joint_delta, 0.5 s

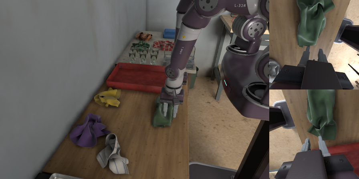R joints -17 32 39 109 -22 0 -54, 333 -108 856, 0 0 -100, 100 4 0, 31. L joints -24 17 64 85 1 13 -65, 341 60 859, 0 -1 -100, -100 -4 0, 31. Torso joints 774. Base. Camera 319 734 1419, 22 -81 -55, -97 -26 -2

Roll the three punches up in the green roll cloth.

R490494574434506499505497 L497535509476492476510497 B500500500
